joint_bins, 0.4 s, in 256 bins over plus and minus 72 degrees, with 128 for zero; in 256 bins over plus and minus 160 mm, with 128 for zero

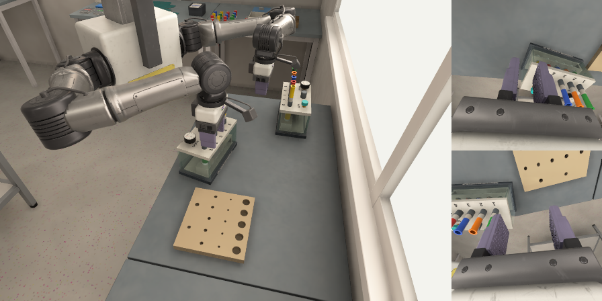R joints 105 32 -88 97 -76 98 -139, 520 -120 282, 0 0 -100, 44 -90 0, 60. L joints 101 48 -86 118 103 -98 -83, 440 200 251, 0 0 -100, 44 -90 0, 23. Torso joints 321. Base. Camera 928 -518 739, -50 55 -67, 74 68 1

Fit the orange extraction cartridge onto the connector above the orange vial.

done
